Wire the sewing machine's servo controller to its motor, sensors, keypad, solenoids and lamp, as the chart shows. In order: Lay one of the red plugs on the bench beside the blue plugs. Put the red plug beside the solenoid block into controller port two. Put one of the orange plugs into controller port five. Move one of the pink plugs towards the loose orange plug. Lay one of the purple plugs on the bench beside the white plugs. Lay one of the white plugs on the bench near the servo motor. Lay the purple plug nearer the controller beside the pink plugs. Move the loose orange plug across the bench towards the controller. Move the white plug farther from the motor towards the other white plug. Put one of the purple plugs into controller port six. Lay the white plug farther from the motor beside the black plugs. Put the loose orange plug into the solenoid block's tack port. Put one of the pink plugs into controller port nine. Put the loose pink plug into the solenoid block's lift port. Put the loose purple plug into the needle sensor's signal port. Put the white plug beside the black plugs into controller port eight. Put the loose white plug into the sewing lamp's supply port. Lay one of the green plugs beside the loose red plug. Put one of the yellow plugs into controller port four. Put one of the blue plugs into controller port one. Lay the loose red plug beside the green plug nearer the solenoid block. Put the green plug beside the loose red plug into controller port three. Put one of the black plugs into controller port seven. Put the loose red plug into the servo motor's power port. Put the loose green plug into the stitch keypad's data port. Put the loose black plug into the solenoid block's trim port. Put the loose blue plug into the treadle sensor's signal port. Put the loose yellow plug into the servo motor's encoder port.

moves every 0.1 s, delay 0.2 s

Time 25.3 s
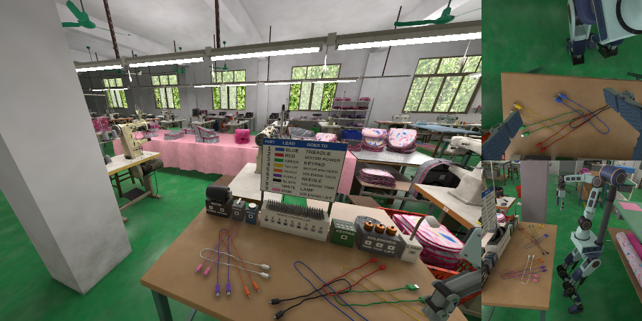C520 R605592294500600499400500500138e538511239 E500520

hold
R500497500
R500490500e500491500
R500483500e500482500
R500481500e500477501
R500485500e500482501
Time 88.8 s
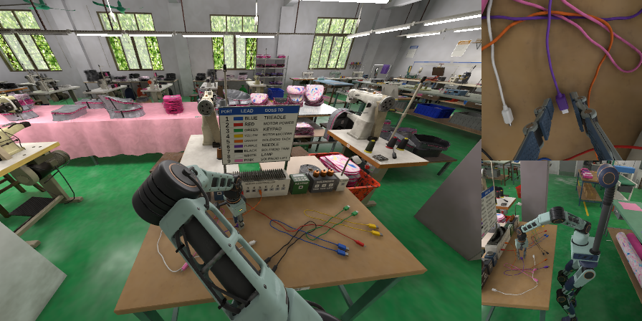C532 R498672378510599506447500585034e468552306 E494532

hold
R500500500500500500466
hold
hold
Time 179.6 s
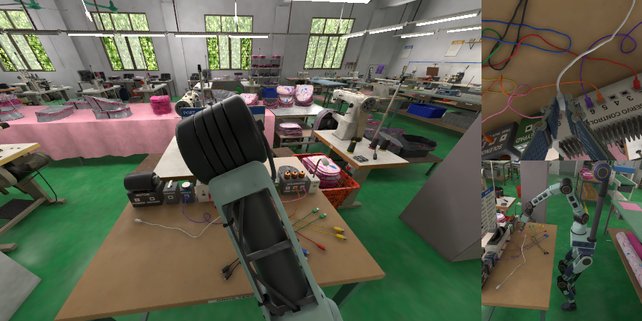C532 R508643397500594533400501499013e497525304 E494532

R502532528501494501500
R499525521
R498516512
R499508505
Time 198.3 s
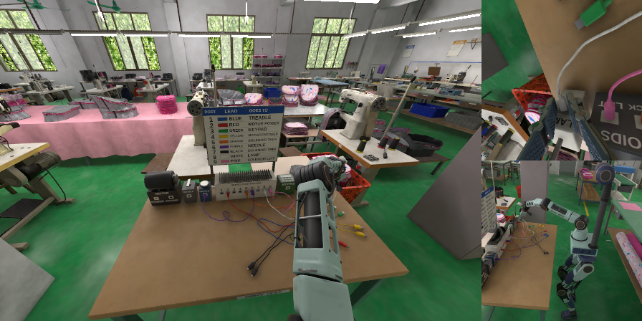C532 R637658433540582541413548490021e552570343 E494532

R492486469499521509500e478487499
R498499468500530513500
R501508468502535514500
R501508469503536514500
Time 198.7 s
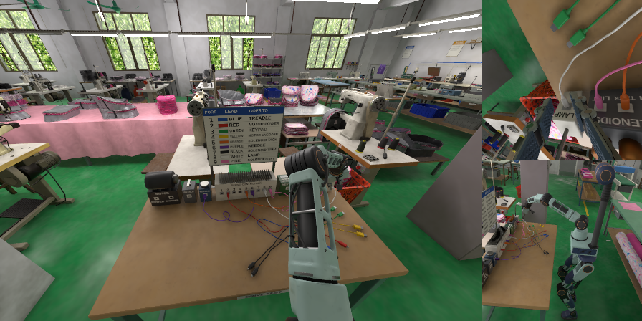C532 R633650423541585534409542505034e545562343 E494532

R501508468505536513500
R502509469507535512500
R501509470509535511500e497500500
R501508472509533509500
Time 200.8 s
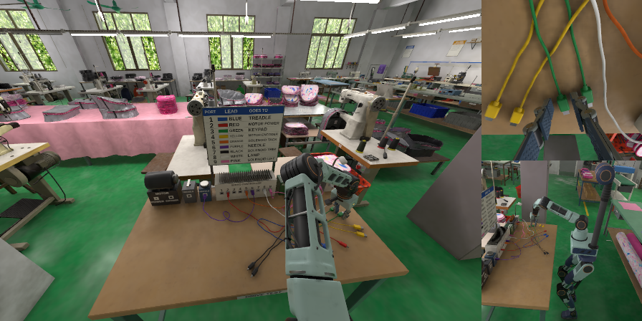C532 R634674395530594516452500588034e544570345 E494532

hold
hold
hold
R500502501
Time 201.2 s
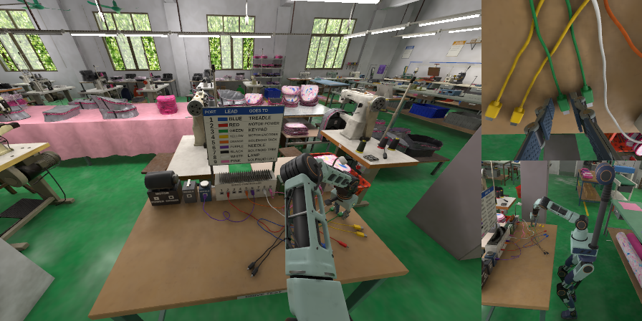C532 R634674395530594516452500588031e544570345 E494532

R500500501500500500490
R500500500500500500490
R500500500500500500475
hold
hold
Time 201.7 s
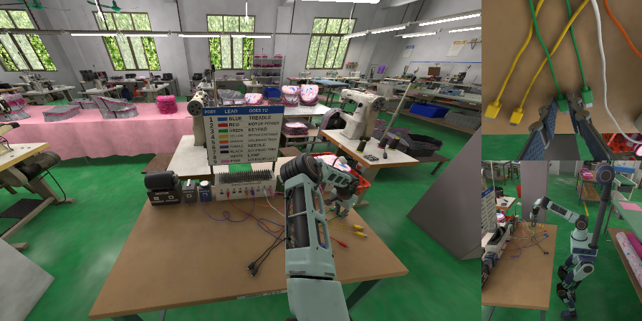C532 R634674395530594516452500588020e544569345 E494532

hold
hold
hold
R498485498500501500500
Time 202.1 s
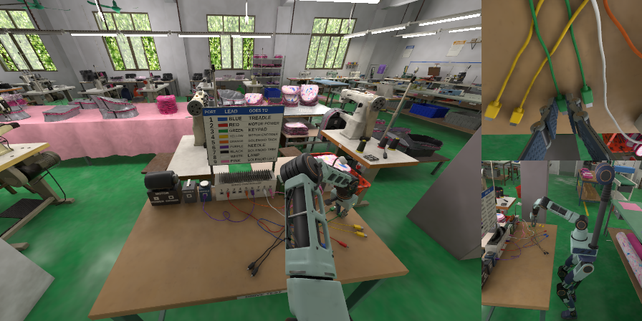C532 R634674395530594516452500588017e544570345 E494532

R494469494500503500500
R484459485500509500500
R474458475500515500500
R467458467500519500500e451474489
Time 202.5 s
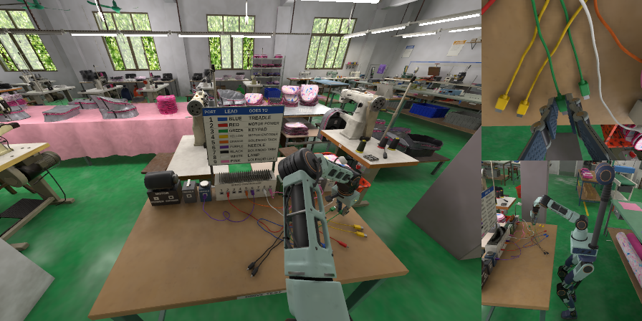C532 R632665393531594516455500589017e542565344 E494532

R468465462499521500500
R482483457499526500500
R499501453499529500500
R515520458499526501500
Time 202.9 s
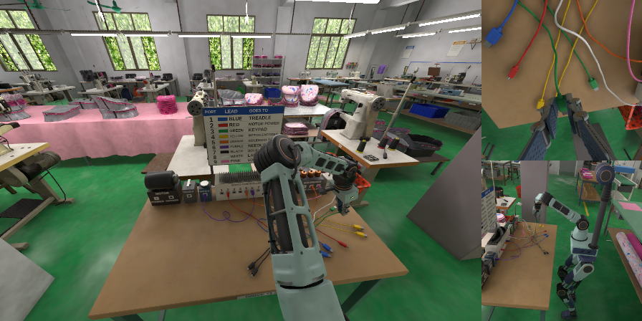C532 R619649379535594508482499598017e523553339 E494532

R523531467499521501500
R525537473499517500500e521531516
R521535478499514500500
R514529484500510499500
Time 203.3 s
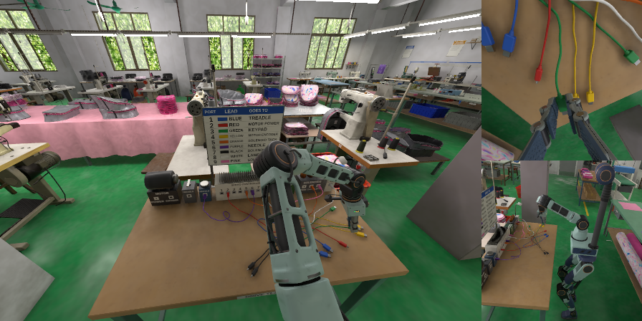C532 R626658362534594494519500598017e523559341 E494532

R508523491501505499500
R503518496500502500500
R502515499
R500509500500500500500
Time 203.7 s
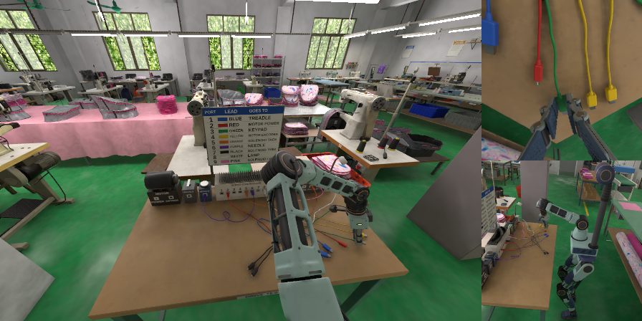C532 R631671356533594489531500595017e530568346 E494532

hold
hold
hold
R500500500500500500510
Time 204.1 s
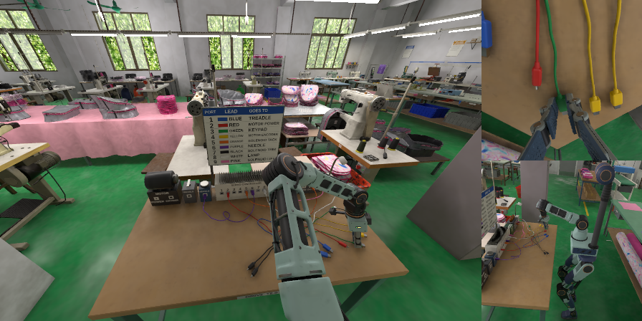C532 R632674356533594489531500595017e531571346 E494532

R500500500500500500509
hold
hold
R499497500
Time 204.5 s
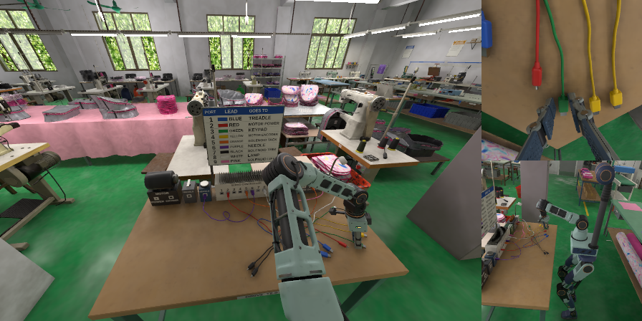C532 R631674356533594489531500595026e531571346 E494532

R495485500
R492472501500500500508
R499464510500498500500e492487495
R510463523500496500500
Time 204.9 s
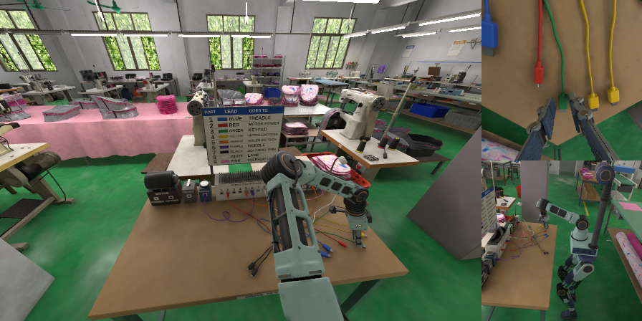C532 R630669356533594489531500595026e530569346 E494532

R524474537500495501500
R534487544500494501500
R532500537500495501500
R523504527500496500500
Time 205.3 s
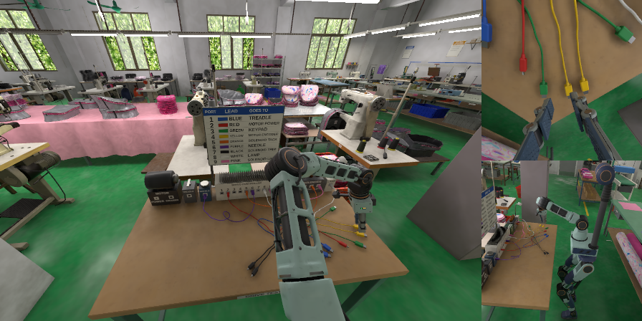C532 R637656368533594491526500597034e532565345 E494532

R512504515
hold
hold
R499500500501499500500
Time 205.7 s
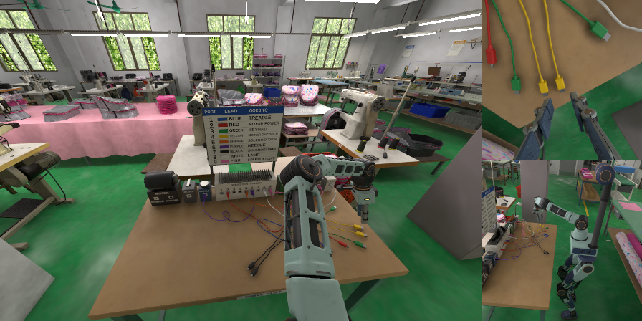C532 R645657377533594492521501598034e544572345 E494532

hold
hold
R500515501500502500497
R500530501500503500500e502521505
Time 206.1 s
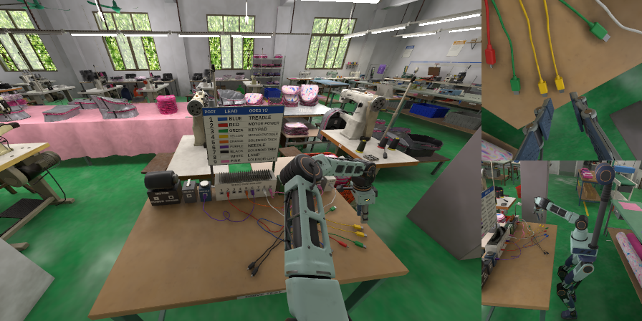C532 R645657377533594493520500598034e544571346 E494532

R500533501500503500500
R500527501
R500523500
R500519500
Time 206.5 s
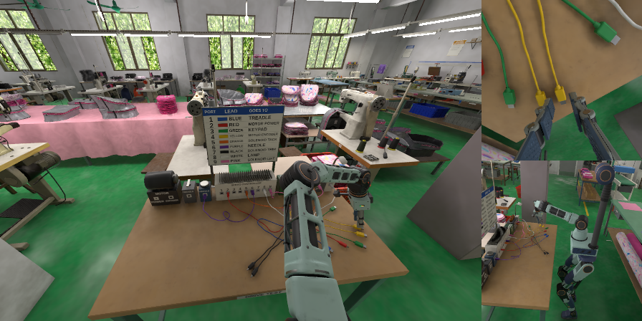C532 R644668378533594491524500597031e545578347 E494532

R500510499
R500504499
hold
hold
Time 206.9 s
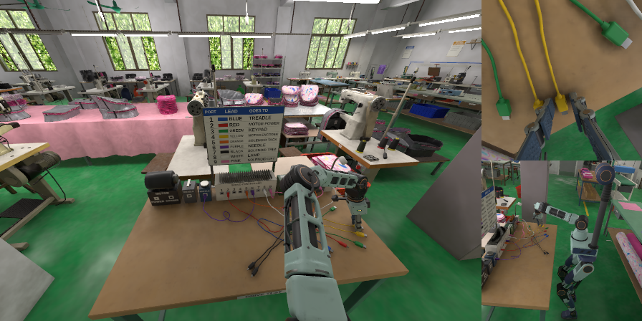C532 R645673378533594492524500597031e546582348 E494532

R500502500
R500500500500500500490
R500500500500500500490
R500500500500500500471
hold
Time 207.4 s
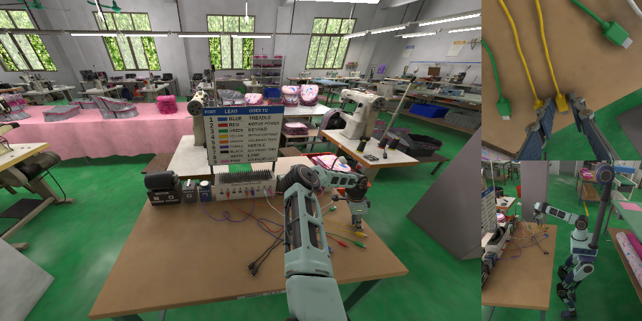C532 R645673378533594492524500597024e546581347 E494532

hold
hold
hold
hold
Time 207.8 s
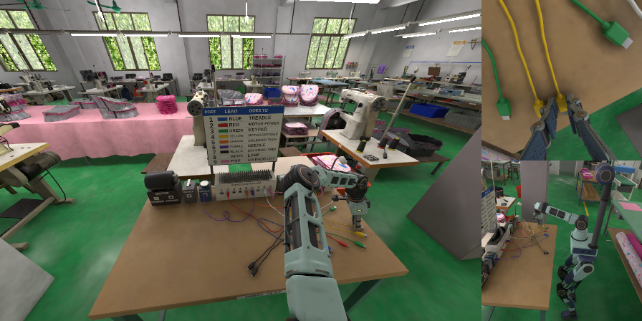C532 R645673378533594491524500597017e546581347 E494532

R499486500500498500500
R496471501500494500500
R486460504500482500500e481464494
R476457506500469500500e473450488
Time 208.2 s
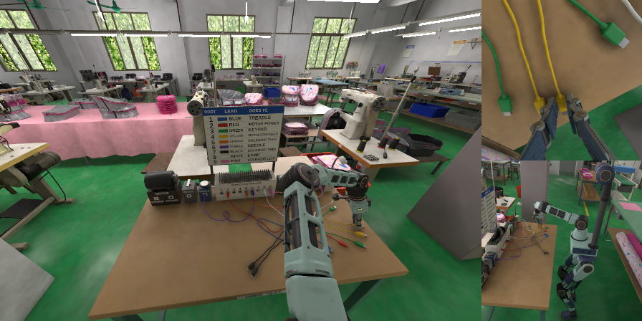C532 R644667378534594493520500598017e544577347 E494532

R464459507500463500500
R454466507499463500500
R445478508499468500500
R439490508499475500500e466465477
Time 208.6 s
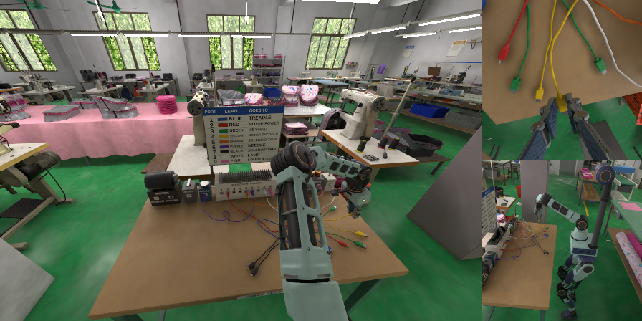C532 R632652380533594509477499597018e535559342 E494532

R436497507499479500500e465473479
R435499507499481500500
R436500507499482500500
R437500507499482500500
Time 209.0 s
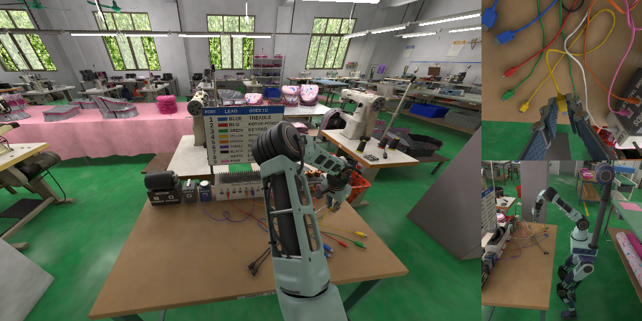C532 R606648383529594520443500582017e521542331 E494532

R435500507499481501500
R435499506500481501500e480484477
R438500506500482501500
R436500507500482501500
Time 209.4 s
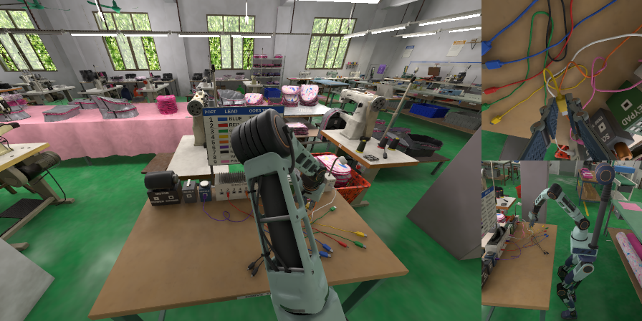C532 R578648386522594527422500563017e511532321 E494532

R437500507499482500500
R436500507500482500500
R436500507500482501500e486495484
R438500507500482501500e486498487
